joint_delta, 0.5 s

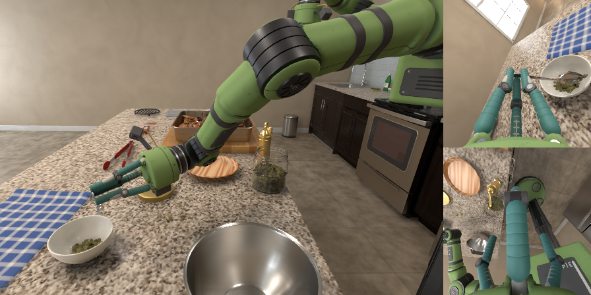R joints 107 14 -79 94 -72 104 -97, 413 1 404, 0 0 -100, 0 -100 0, 102. L joints 69 64 -116 77 11 -88 -63, 440 675 165, 15 98 -14, 93 -19 -33, 15. Torso joints 918. Camera 17 795 403, 65 -67 -36, -72 -69 1

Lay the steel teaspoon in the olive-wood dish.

R499500500501499499500501 L572455630633752377530485
